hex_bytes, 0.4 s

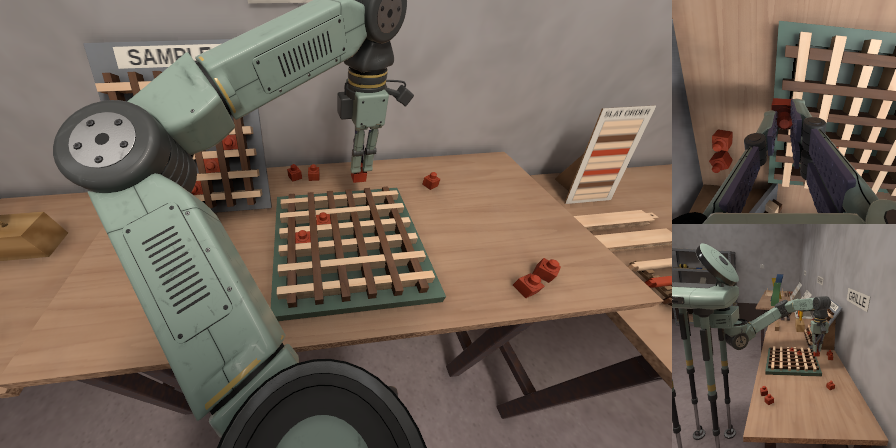R 51 300 462, 0 100 2, 21 2 -98, 14. Base. Head -7 47. Camera 415, 0 73 68, 100 0 0

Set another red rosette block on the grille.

7BDB938F67FD7F0885F22800800800800800
